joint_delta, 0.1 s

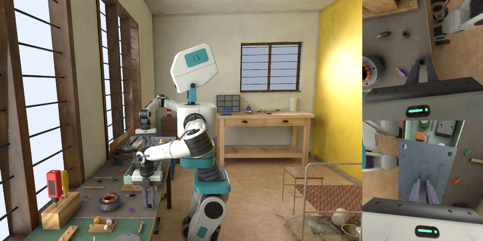R joints 109 36 -108 120 102 -77 -13, 360 -120 127, -3 1 -100, 100 6 -3, 17. L joints 74 96 -98 135 84 -65 -51, 264 326 20, 0 -21 -98, -100 -2 0, 20. Torso joints 366. Base. Camera 43 1364 576, 6 -99 -15, -100 -6 -2

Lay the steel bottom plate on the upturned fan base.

R481403517464499518567483 L498499497498498504500480 T502 B500500500
